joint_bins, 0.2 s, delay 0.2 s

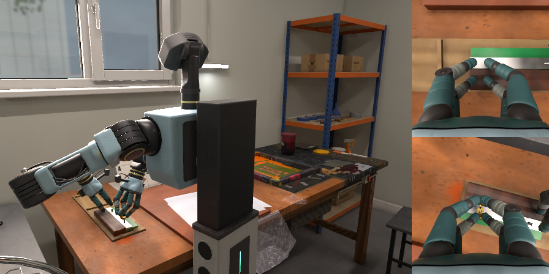R joints 37 10 -74 114 -134 81 -100, 270 141 69, -5 50 -87, 99 11 0, 0, tips 19 -7 130, 19 7 130, -19 8 131, -19 -8 131. L joints 46 55 -63 108 -93 70 -146, 413 135 54, -7 -46 -88, -99 16 0, 11, tips 19 14 131, 19 -14 131, -19 -13 131, -19 14 131. Torso joints 682. Base. Camera -648 698 574, 66 -73 -21, -74 -67 0

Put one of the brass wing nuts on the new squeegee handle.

128 129 128 128 128 127 127 0 128 128 128 128 128 128 128 128 128 128 128 128 128 128 128 128 128 128 128 26 128 128 128 128 128 128 128 127 128 128 128 128 128 128 128 128
